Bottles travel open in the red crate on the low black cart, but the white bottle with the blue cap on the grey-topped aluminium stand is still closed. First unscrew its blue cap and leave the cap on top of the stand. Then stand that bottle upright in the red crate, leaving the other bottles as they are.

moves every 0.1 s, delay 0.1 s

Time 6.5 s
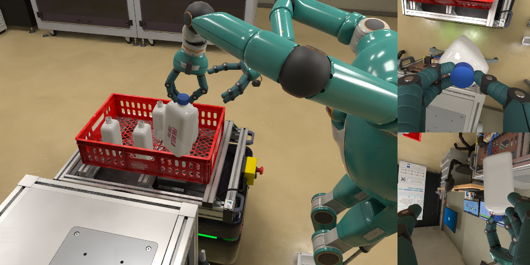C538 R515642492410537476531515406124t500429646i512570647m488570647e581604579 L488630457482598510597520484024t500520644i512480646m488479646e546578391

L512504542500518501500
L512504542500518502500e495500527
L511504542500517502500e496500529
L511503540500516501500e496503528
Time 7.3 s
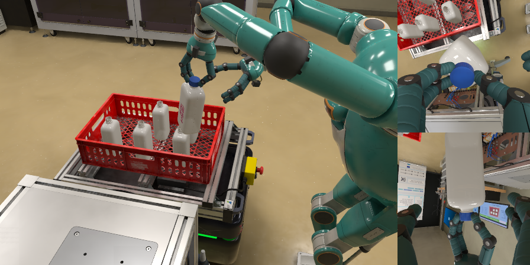C538 R515642492410537476531515406124t500429646i512570647m488570647e581604579 L496633485483597515583522448024t500520644i512480646m488479646e543579411

hold
hold
hold
hold
hold
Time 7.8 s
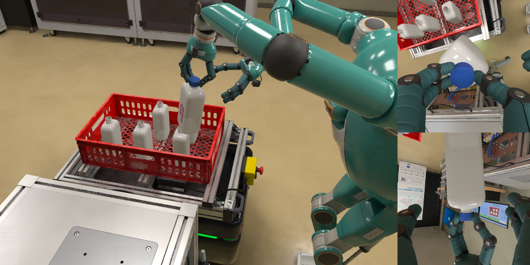C538 R515642492410537476531515406124t500429646i512570647m488570647e582604579 L496632485483597515583522448024t500521644i512480646m488479646e543579410

R496502499t500508500i500493500m500493500 L512499505499499501500
R492504498t500513500i500489500m500489500 L523498510499499502500
R490506498i500489500m500489500 L525498511
R490506498t500501501i500499501m500499501 L521498508500499501500
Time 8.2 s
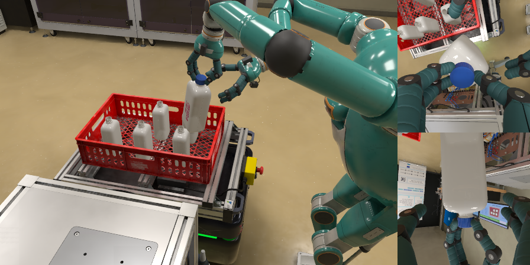C538 R513643492410537476531515406106t500438646i512561647m488561647e581605578 L502632487481597514583524449024t500521644i512480646m488479646e544578410

R490506497501500499500t500512502i500491502m500491502 L517499506500499501500
R491504497t500498499i500497499m500497499 L513499505
R494502498t500499499i500499499m500499499 L508499503
Rt500498499i500502499m500502499 L503499502500500500500
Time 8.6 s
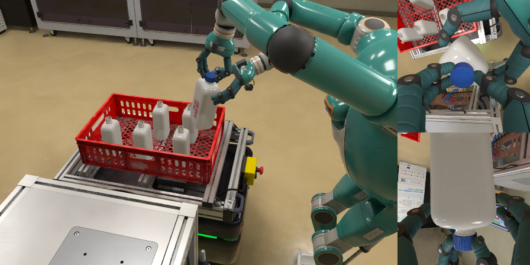C538 R509645491411538477531516406095t500443647i512555648m488555648e579606576 L509632490480597514583525450024t500521644i512480646m488479646e545575410

Rt500517501i500490501m500490501
Rt500501499i500500499m500500499
Rt500501499i500499499m500499499
Rt500494499i500498499m500498499
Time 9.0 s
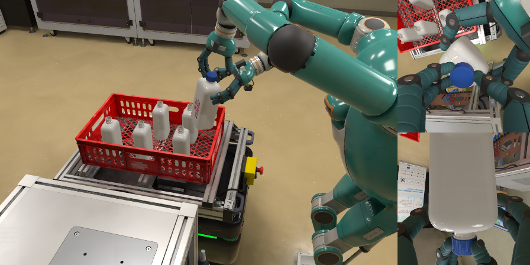C538 R509645490411538477531516406088t500448646i512553647m488553647e579606576 L509631490480597514583524450024t500521644i512480646m488479646e545575411

hold
Ri500495500m500495500
Ri500495500m500495500
Ri500495500m500495500
Ri500495500m500495500
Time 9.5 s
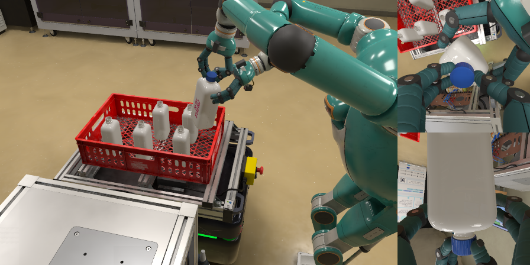C538 R509645490411538476531516406088t500444646i512549647m488549647e579606576 L509631490480597514583525450024t500521644i512480646m488479646e545575411

Ri500495500m500499500
Rt500503500i500499500
Rt500513500i500494500m500493500
Rt500525499i500484499m500483499
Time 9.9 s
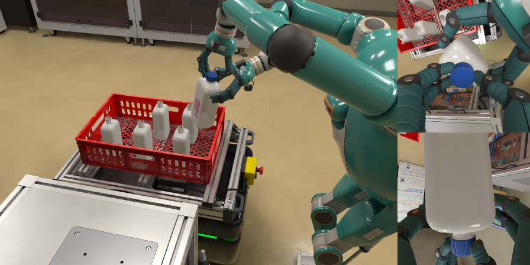C538 R509645490411538476532516406085t500444646i512545647m488546647e579606576 L509631490480597514583525450024t500520644i512480646m488479646e545575411

Rt500535495i500474496m500473496
Rt500536493i500471495m500471495
Rt500538492i500469494m500469494 L499500500498500498500
Ri500469494m500469494 L499500500497500495500
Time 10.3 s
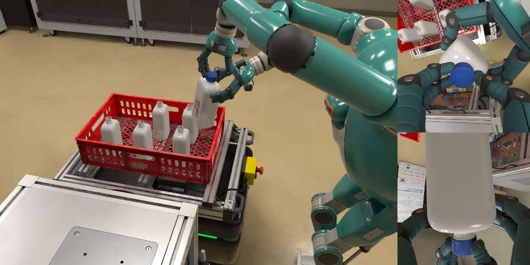C538 R509645490411538476531516406076t500451645i512544646m488544647e579606576 L509631490480597514583525450024t500521644i512480646m488479646e545575411

Ri500468494m500468494
L500500500499500499500
hold
hold
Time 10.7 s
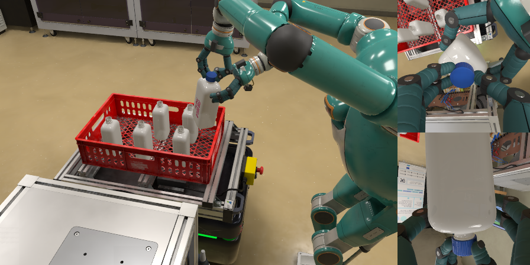C538 R509645490411539476532515406075t500451645i512544646m488544647e579606576 L509631490484598512584520449024t500521644i512480646m488479646e544576413

L500500500503478497500e503494504
Re499498499 L500500500506457494500
L500500500507450494500
L500499500507449494500t500470486m500527488
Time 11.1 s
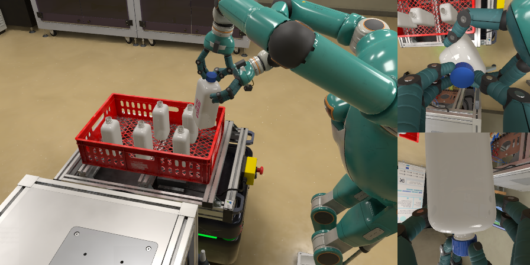C538 R509646490411539476532515407075t500452645i512544646m488544647e579606576 L509632490484598511596518478024t500521644i512480646m488479646e546574414

L501501500507449494500e505493502
L500501500508449494500
L501500500508449494500e506491502
L501500499507450494500
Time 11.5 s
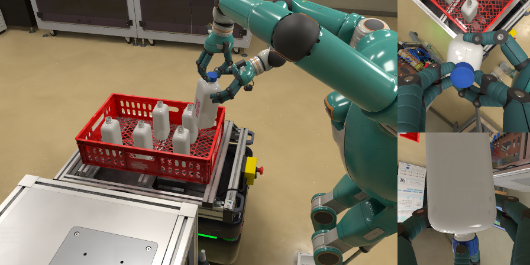C538 R509646490411539476532516406075t500452645i512544646m488545647e578606576 L509631490484598511585508553024t500521644i512480646m488480646e547571415

L501500499507450494500
L500501499507450494500e507490503
L500501500507450494500
L501500500508449495500
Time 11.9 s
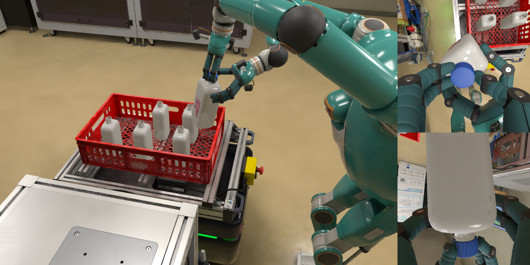C538 R509646490411539476532516407075t500452645i512544646m488545646e578606575 L509631490485598511526493596024t500521645i512481646m488480646e550567416

R500501501 L501502499507449494500
L501501499507450494500e509490505
L501501500507450494500
L501500500507450494500
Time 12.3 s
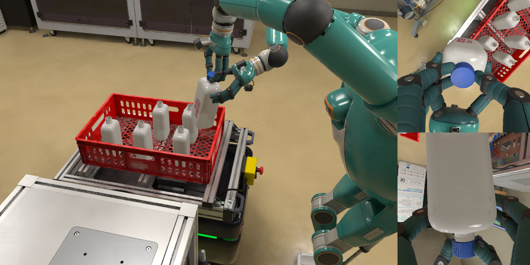C538 R509646490411538476532516407075t500452645i512544647m488545646e579606576 L509631490485598511451483585024t500521645i512481646m488480646e553563418

L501500500507450495500e505495501
L501501500507449495500
L501500500507450494500e501499500
L501500500508450494500
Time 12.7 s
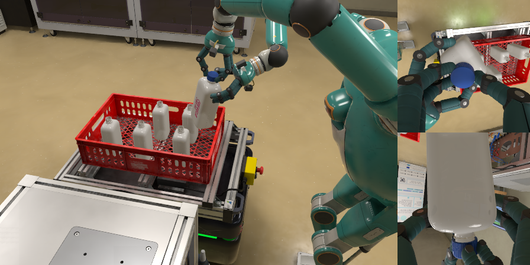C538 R509646490411538476532516406075t500452645i512544647m488545646e579606576 L509631490484598511405482525024t500521645i512481646m488480646e556560420

L500501500508449494500e500500499
L501501500507450494500e499502498
L500501500507450494500e500501499
L500500500507450494500e499501500
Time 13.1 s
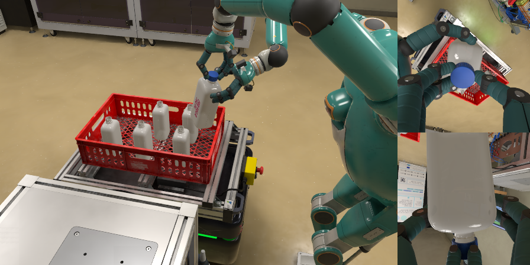C538 R509646491411538476531516406075t500452645i512544647m488544646e579606576 L509631490484598511413492451024t500521645i512481646m488480646e556560420

L500500500507450495500
L500501500507449495500e501499500
L500501500507449494500
L500501500507453494500
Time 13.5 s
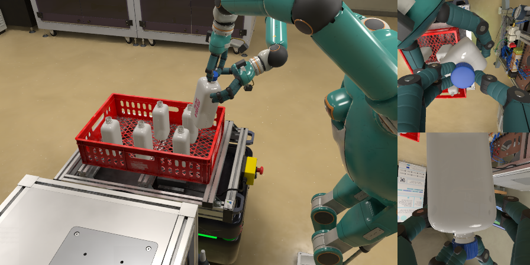C538 R509645491411538476531516406075t500452645i512544647m488544646e579606576 L509630490484598511471506404024t500521645i512481646m488480646e556559420

L500501500504471497500
L500501500501490499500
L500501500
hold
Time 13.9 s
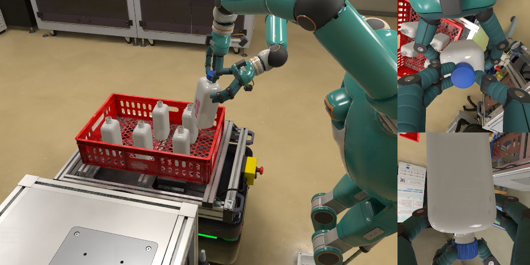C538 R509646491411538476532515406075t500452645i512544647m488544646e579606576 L509630490485598511516514402024t500521645i512481645m488480646e558558422

Lt500476490i500517494m500519493
Lt500491497i500506498m500507498
Lt500501500i500499500m500499500
Lt500502500i500498500m500498500
Lt500503500i500497500m500497500
Lt500503500i500496500m500496500
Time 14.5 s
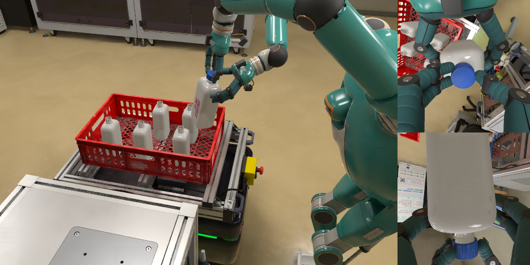C538 R509645491411538476531516406075t500452645i512544647m488544646e579606576 L509630490485598511516514402029t500524645i512479646m488478646e558558422

Lt500506500i500493500m500493500
hold
Li500495501
Lm500499501
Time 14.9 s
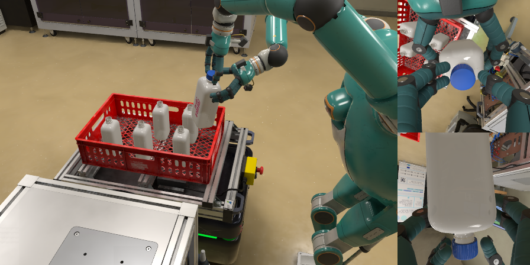C538 R509645491411538477531516406075t500452645i512544646m488544647e579606576 L509631490485598511516513402041t500530645i512472646m488471646e558558422

L500500500500504501500
L500500500497522503500
L500499500494542505500
L500499500493550506500
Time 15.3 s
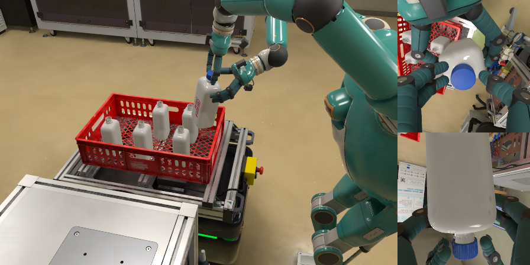C538 R509645491411538476531516406075t500452645i512544646m488544647e579606576 L509631490484598511493510401042t500530645i512471647m488471647e557559421

L500500500492552506500
L500500500492552506500
L499500500492552506500
L500500500492552506500
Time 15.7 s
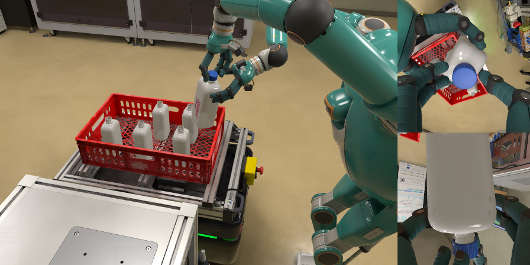C538 R509645491411538476531516406075t500452645i512544646m488544647e579606576 L509630490484598511424495435042t500530645i512471647m488471647e553563418

L500500500492552506500
L500500500492552506500
L500500500492552506500e495507498
L500500500492552506500
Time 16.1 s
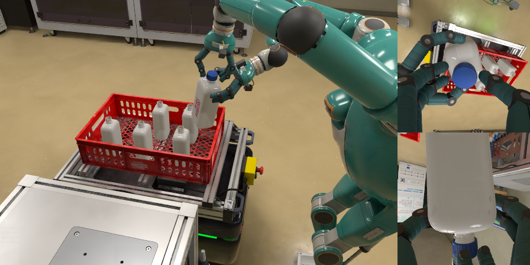C538 R509645491411538476531516406075t500452645i512544646m488544647e579606576 L509630490484598511402483509042t500530645i512471647m488471647e549568415

L500500500492552506500
L500499500492552506500
L500500500492552506500
L500500500492553506500e496506499
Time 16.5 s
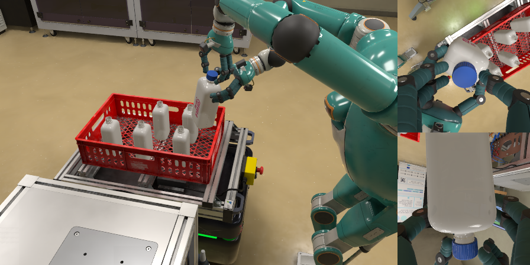C538 R509645491411538477531516406075t500452645i512544646m488544647e579606576 L509630490484598511440481577042t500530645i512471647m488471647e547571414

L500500500492553506500
L500500500492552506500
L499501499491552506500
L500500500492552506500
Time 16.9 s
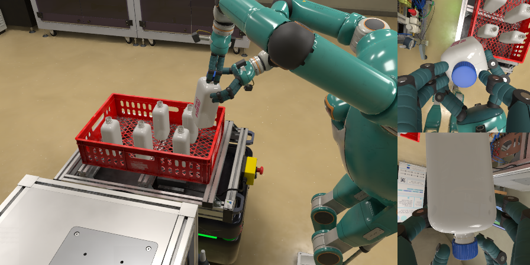C538 R509645491411538477531516406075t500452645i512544646m488544647e579606576 L509631490484598511515491598042t500530645i512471647m488471647e545575413

L500500501492552506500e498504500
L500500500492552506500
L500499500492552506500
L500499500492552506500
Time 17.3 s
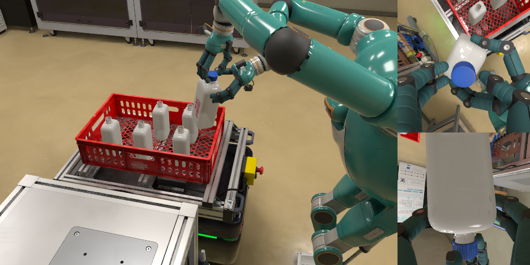C538 R509646491411538477531516406075t500452645i512544646m488544647e579606576 L509631490484598511581507558042t500530645i512471647m488471647e544578413

L500500500491552506500
L500500500491553506500e498504501
L500500500492552505500
L500500500492552505500
